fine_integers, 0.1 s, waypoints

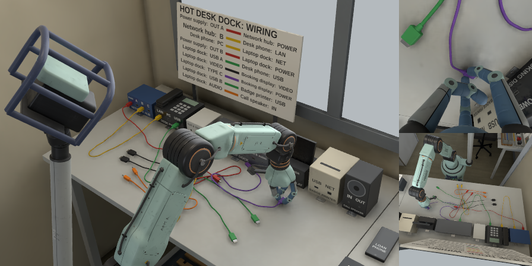R 550 -96 21, 3 -1 -100, 100 -5 3, 21, tips 0 29 102, 11 6 146, -13 7 147. Base. Camera -501 -759 1179, 59 56 -58, 65 -76 -7
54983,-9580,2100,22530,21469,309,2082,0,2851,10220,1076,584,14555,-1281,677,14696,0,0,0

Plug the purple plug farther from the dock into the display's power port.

53614,-9322,3400,22531,21468,314,569,0,2830,10069,29,529,14070,-192,591,14229,2,-31,-1
